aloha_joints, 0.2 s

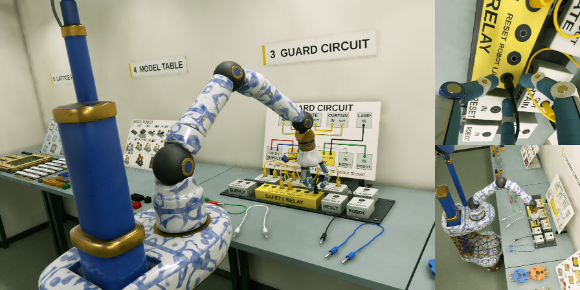R joints -2 48 -23 88 26 39 -19, 612 -130 824, 16 -4 -99, 96 -21 17, 34, tips 0 -22 147, 22 14 147, -23 14 148. Torso joints 499. Base. Camera -553 -697 1322, 73 64 -24, 63 -77 -12
[-0.039, 0.835, -0.399, 1.537, 0.462, 0.687, -0.336, 0.24, 0.000, -0.022, 0.147, 0.022, 0.014, 0.147, -0.023, 0.014, 0.148, 0.499, 0.000, 0.000, 0.000]

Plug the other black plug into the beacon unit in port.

[-0.042, 0.823, -0.404, 1.537, 0.457, 0.700, -0.332, 0.21, 0.000, -0.022, 0.147, 0.020, 0.012, 0.147, -0.021, 0.012, 0.147, 0.499, 0.000, 0.000, 0.000]
